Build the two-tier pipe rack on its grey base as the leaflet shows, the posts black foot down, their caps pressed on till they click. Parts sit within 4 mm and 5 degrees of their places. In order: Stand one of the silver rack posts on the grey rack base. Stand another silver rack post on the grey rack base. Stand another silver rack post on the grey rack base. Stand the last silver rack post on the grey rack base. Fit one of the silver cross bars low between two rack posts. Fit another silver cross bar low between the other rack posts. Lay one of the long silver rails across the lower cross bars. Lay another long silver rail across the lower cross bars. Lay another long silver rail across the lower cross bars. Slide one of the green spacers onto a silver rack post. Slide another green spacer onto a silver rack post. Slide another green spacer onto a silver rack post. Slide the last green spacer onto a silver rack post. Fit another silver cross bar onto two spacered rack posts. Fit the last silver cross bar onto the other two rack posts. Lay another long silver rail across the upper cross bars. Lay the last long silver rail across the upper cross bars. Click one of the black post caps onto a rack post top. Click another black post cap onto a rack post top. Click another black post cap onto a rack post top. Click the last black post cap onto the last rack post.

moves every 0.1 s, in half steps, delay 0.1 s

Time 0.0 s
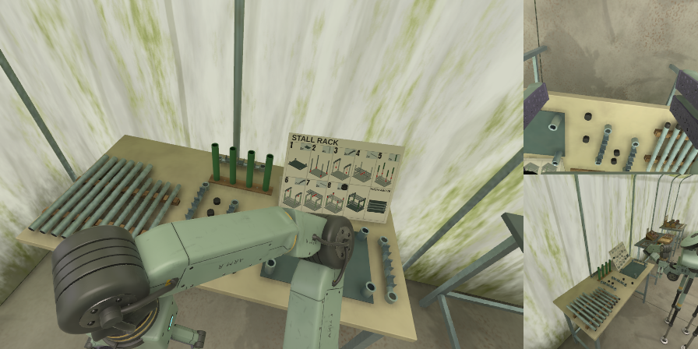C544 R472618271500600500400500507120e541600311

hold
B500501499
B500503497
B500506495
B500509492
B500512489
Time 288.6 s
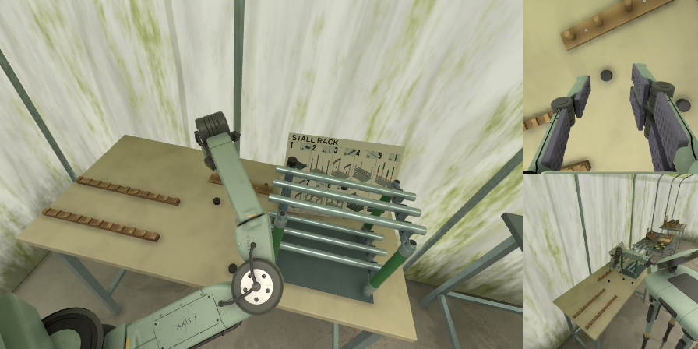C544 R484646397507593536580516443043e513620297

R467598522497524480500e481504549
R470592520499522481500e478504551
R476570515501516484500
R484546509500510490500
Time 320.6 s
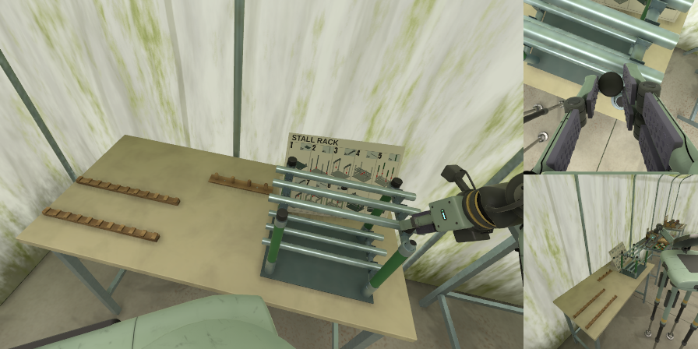C544 R597604325493590544599501513025e610614236

R506504501501504498500
hold
R500500500
R501500498
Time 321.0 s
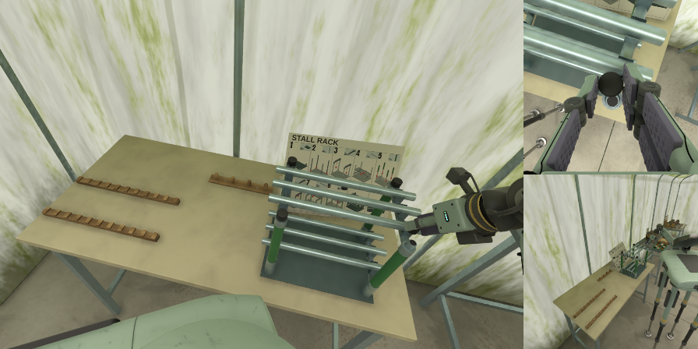C544 R599605325496589545599500510025e610614235

R502504490
R504510482e500504476
R504514476e498500462
R504516476e499504464
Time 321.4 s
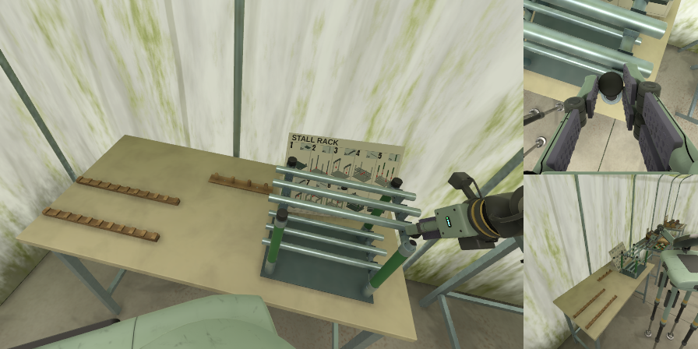C544 R600607322496589545600500510025e611615232

R502518486e501508478
R502520495
R500520500
R500518500
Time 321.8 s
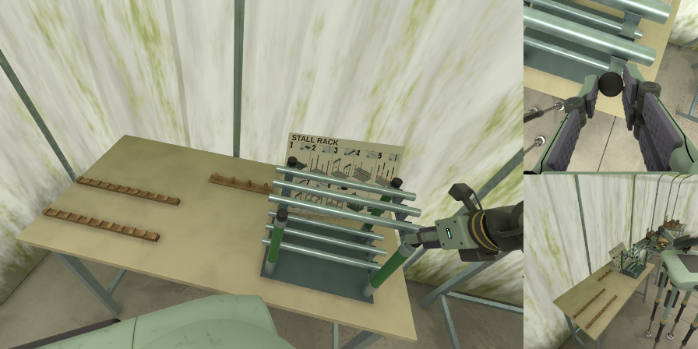C544 R600610320496589545599500510025e611617227

R500518500
R501516503
R501514503
R503516503
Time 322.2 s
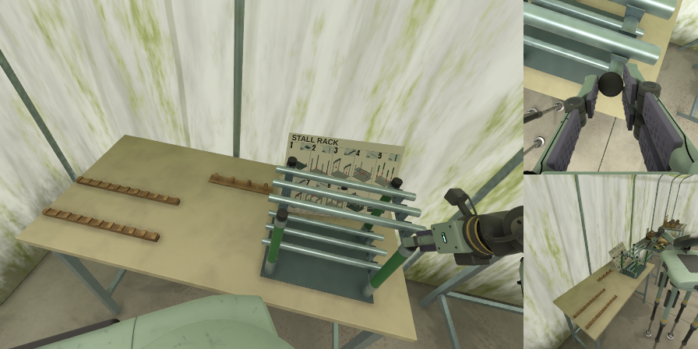C544 R600613320496589545599500510025e611619225

R503516503
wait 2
R501510503
R502504501497500501511
hold
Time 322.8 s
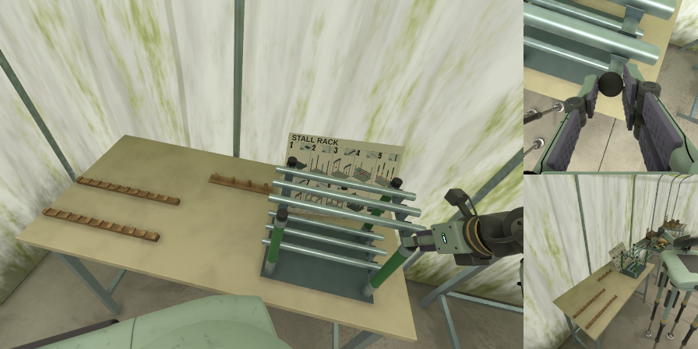C544 R600613320496589546599500510025e612619225

R500504500
hold
hold
hold
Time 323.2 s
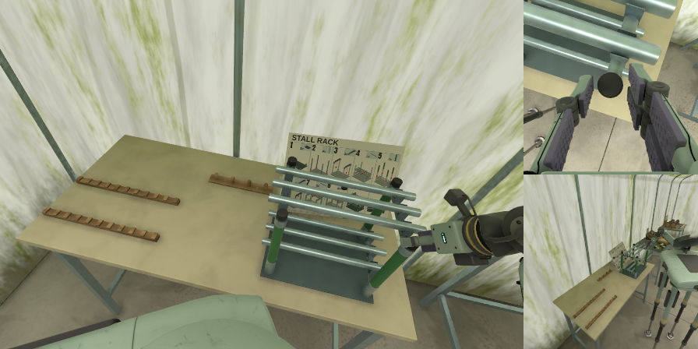C544 R600614320495589545599500510036e612619225

R500498500
R500488500
R500476500
R500460500501500498500
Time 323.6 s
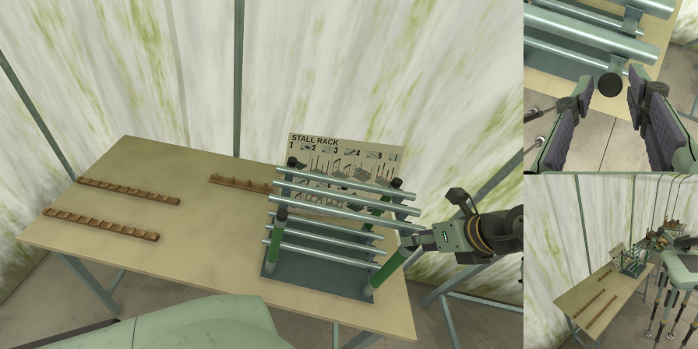C544 R600612320495589545600500510036e611618226

R500448500503500499540
R498438499502500501540
R500438500500500500540
R499450502500500500540
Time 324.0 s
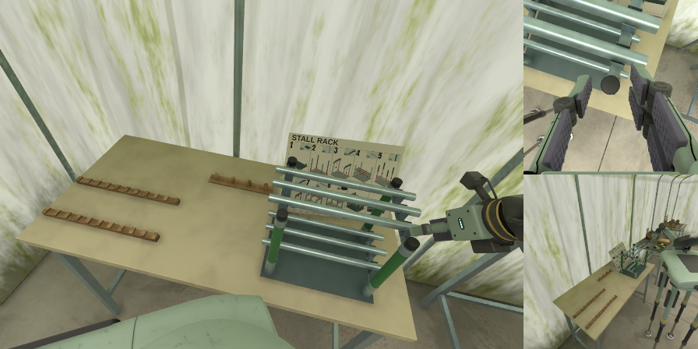C544 R600600320495589546599500510044e609612228

R497468501500500500540
R500484500501500498540
R500496500501500498540
R500502500500500500540
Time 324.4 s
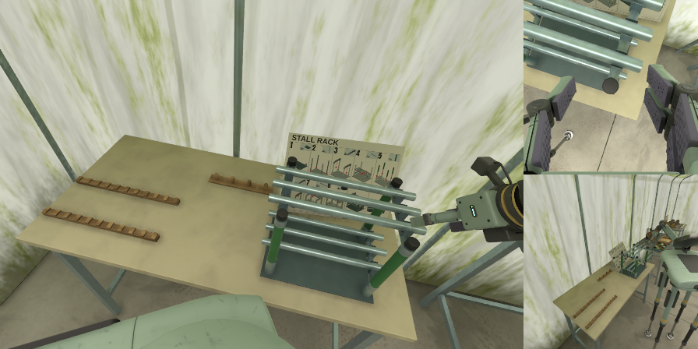C544 R600594320496589546599499510078e606606231

R500502500500500500538
hold
hold
hold
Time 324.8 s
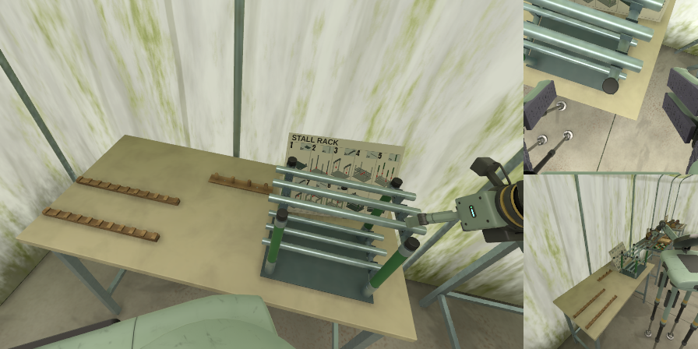C544 R600594320496589546599499510113e606606231

hold
hold
hold
hold
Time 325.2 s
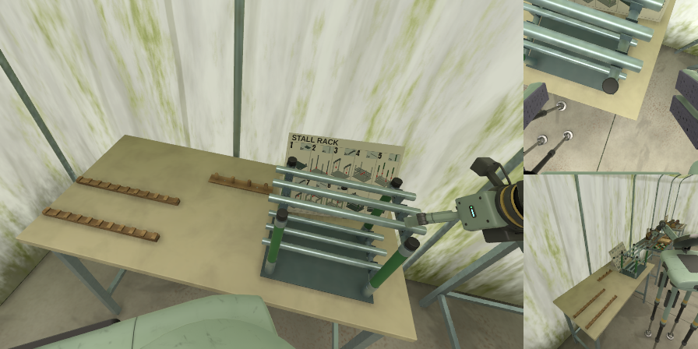C544 R600594320496589546599499510120e606606231

hold
hold
hold
hold
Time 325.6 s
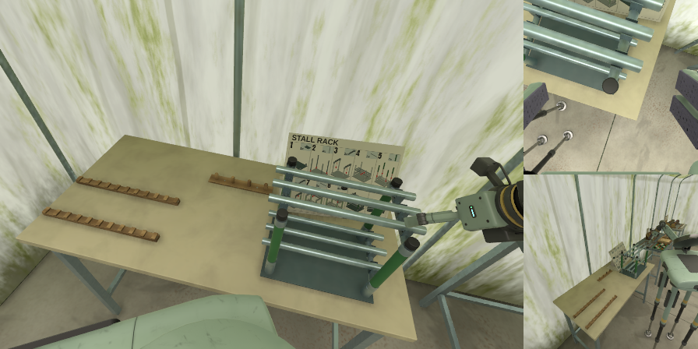C544 R600594320496589546599499510120e606606231

done
